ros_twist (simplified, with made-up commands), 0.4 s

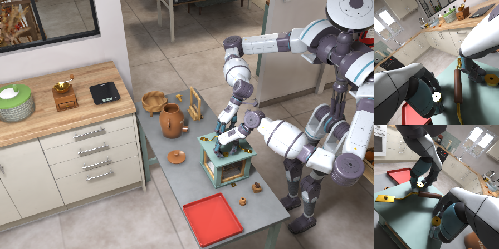R 616 -64 221, -1 1 -100, 97 24 -1, 34, tips 21 31 153, 33 85 155, 9 85 154. L 685 74 222, 0 1 -100, -97 23 0, 34, tips 21 -31 154, 34 -85 154, 9 -85 155. Base. Camera 1320 1166 1514, -27 -70 -66, -93 37 -1

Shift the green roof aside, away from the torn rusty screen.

right_twist: {linear: {x: 0.017, y: -0.015, z: 0.075}, angular: {x: 0.16, y: 0.22, z: -0.43}}
right_gripper: {position: 0.030}
right_thumb: {thumb_x: 0.000, thumb_y: 0.001, thumb_z: -0.001}
right_index: {index_x: 0.000, index_y: 0.000, index_z: 0.000}
right_middle: {middle_x: 0.000, middle_y: -0.001, middle_z: -0.001}
left_twist: {linear: {x: -0.013, y: 0.014, z: 0.078}, angular: {x: -0.18, y: 0.21, z: 0.42}}
left_gripper: {position: 0.022}
left_thumb: {thumb_x: 0.004, thumb_y: -0.025, thumb_z: -0.006}
left_index: {index_x: -0.003, index_y: 0.009, index_z: -0.003}
left_middle: {middle_x: 0.000, middle_y: 0.009, middle_z: -0.004}
cmd_vel: {linear: {x: 0.000, y: 0.000}, angular: {z: 0.000}}
